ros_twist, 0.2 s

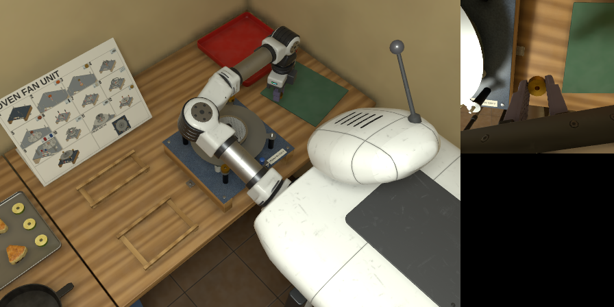R 633 -298 162, 0 -1 -100, 39 -92 1, 24. Base. Camera -26 486 1311, 42 -37 -83, -66 -75 0

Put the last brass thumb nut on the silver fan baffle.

twist: {linear: {x: -0.137, y: 0.179, z: 0.077}, angular: {x: 0.02, y: -0.01, z: 1.46}}
gripper: {position: 0.000}
cmd_vel: {linear: {x: 0.000, y: 0.000}, angular: {z: 0.00}}
